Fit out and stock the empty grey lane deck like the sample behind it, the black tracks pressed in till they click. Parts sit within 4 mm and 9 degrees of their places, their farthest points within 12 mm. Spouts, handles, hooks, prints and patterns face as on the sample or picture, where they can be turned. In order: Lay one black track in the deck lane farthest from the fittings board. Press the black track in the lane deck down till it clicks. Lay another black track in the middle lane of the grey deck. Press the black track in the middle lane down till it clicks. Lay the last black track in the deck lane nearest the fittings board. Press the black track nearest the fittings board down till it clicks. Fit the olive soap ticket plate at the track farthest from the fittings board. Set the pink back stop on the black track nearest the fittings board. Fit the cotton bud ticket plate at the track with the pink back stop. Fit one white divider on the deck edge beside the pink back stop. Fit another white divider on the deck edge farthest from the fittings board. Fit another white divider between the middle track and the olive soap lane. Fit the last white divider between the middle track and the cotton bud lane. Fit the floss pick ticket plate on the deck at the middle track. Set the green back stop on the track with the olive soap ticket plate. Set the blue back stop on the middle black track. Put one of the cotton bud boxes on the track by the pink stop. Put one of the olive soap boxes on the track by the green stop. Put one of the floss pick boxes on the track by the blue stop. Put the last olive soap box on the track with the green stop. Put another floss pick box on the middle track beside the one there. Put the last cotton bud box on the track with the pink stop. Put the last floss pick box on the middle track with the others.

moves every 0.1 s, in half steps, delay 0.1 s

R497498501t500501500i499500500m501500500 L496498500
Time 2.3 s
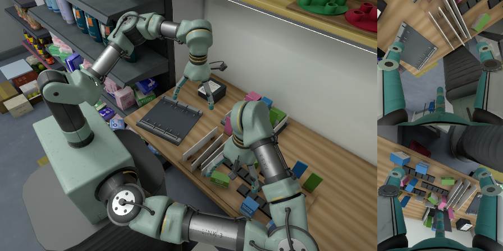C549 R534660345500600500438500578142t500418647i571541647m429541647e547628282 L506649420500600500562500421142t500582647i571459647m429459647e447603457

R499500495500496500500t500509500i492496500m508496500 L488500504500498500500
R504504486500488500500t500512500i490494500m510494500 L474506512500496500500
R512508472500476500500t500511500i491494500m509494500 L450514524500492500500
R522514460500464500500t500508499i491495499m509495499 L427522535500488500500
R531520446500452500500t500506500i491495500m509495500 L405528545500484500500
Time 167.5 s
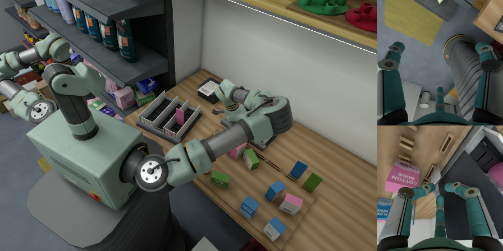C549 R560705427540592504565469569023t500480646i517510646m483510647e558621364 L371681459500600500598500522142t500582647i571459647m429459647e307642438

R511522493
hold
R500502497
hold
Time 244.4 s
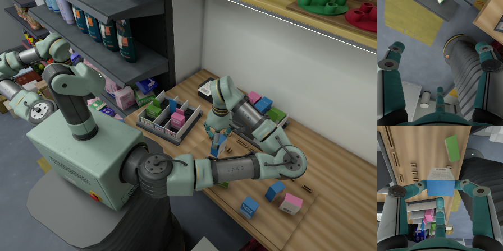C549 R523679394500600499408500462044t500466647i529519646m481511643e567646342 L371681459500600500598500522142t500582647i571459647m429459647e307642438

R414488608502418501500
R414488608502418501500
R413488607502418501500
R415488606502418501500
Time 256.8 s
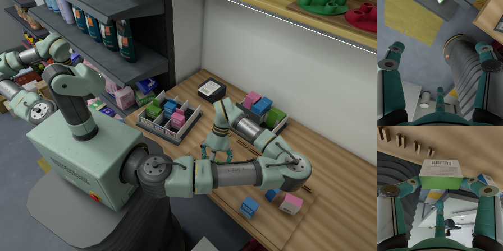C549 R520698376487594468562483423071t500452647i541527647m472516645e568644338 L371681459500600500598500522142t500582647i571459647m429459647e307642438

R399488601502506501500
R398490600502506501500i491485498
R398490600502506501500
R398490600502506501500
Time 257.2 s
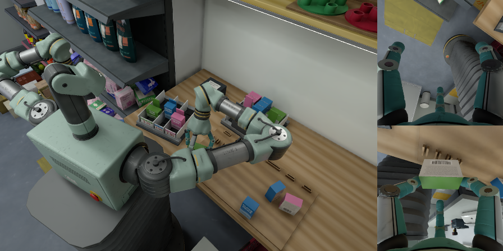C549 R503696394486594469559483421071t500452647i542527647m472516645e562646364 L371681459500600500598500522142t500582647i571459647m429459647e307642438

R400490600502506501500
R402490601502506501500
R402490601502506501500
R402488601502506501500
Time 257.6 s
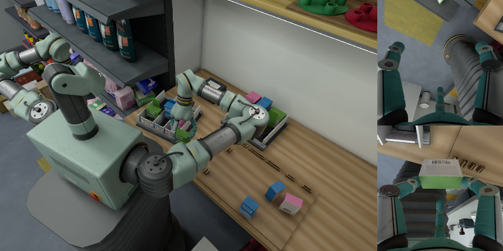C549 R486695411484594469556483419071t500452647i542526647m472516645e550647386 L371681459500600500598500522142t500582647i571459647m429459647e307642438

R400488600500506500500
R400488600500506500500
R400490600503506500500e389492585
R402490598503506500500
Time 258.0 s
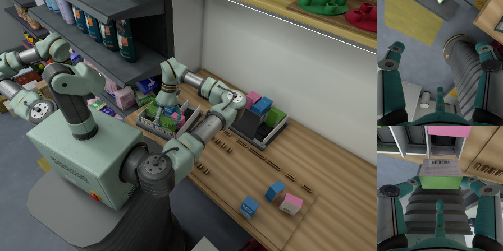C549 R469693428483594469554482418071t500452647i542526647m472516645e534646403 L371681459500600500598500522142t500582647i571459647m429459647e307642438

R404490595
R414496585502504501500i491485498
R430506572502504501500
R453518547
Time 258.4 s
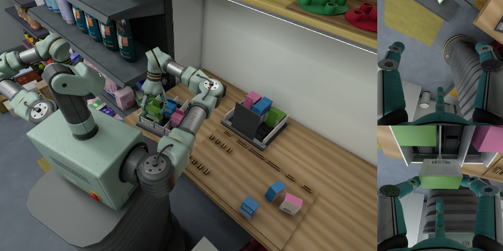C549 R453692445483594469552482416071t500452647i542526647m472516645e515643415 L371681459500600500598500522142t500582647i571459647m429459647e307642438

R476524524503502500500
R491520508
hold
hold
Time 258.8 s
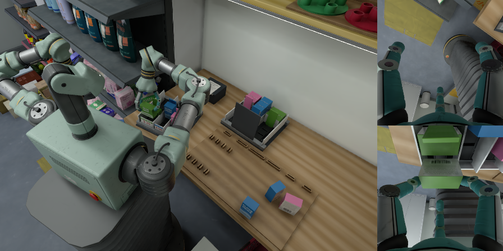C549 R447696452482594470551483415072t500452647i543526647m472516645e507645418 L371681459500600500598500522142t500582647i571459647m429459647e307642439

hold
hold
hold
hold
R502496494
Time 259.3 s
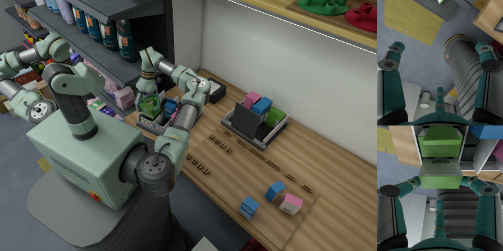C549 R447697452482594471550483415072t500452647i543526647m472516645e506645418 L371681459500600500598500522142t500582647i571459647m429459647e307642438

hold
R502496494
hold
R501498496
hold
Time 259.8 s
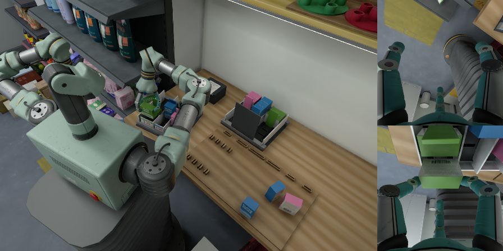C549 R447697451482594471550483415072t500452647i543526647m472516645e507645418 L371681459500600500598500522142t500582647i571459647m429459647e307642439

hold
R498508499
R499522502
R499538502
R502548501
R503548500
